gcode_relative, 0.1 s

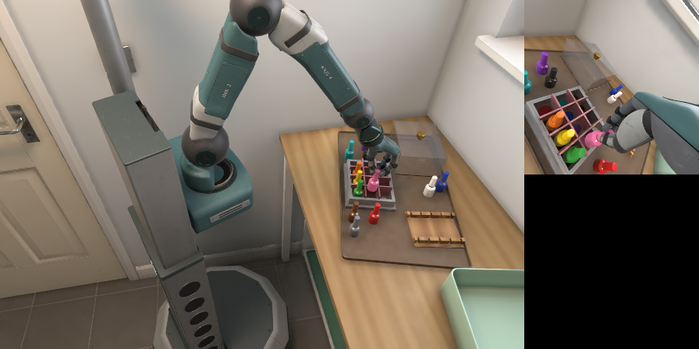R 488 -181 142, -10 1 -100, 92 -38 -9, 4, tips 15 37 124, 21 54 125, 4 59 127. Base. Camera -179 -677 908, 36 61 -71, 85 -52 -2

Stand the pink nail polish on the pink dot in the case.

G91 G1 X0.6 Y0.7 Z-1.5 A-1.1 B-0.3 C1.4 S0.0
